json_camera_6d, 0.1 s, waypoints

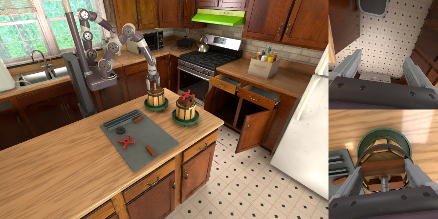R -93 -199 1491, 3 82 57, 77 -38 52, 90. L -483 -578 1763, 4 83 56, -60 -43 67, 94. Base. Camera 1777, -3 -82 -57
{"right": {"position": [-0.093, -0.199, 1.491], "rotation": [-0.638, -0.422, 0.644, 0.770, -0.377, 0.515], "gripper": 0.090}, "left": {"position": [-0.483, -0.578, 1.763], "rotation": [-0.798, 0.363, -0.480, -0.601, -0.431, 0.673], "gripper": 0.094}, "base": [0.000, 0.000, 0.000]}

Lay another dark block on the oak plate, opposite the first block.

{"right": {"position": [-0.093, -0.196, 1.491], "rotation": [-0.654, -0.411, 0.635, 0.756, -0.384, 0.530], "gripper": 0.080}, "left": {"position": [-0.483, -0.578, 1.763], "rotation": [-0.798, 0.365, -0.480, -0.601, -0.430, 0.673], "gripper": 0.094}, "base": [0.000, 0.000, 0.000]}
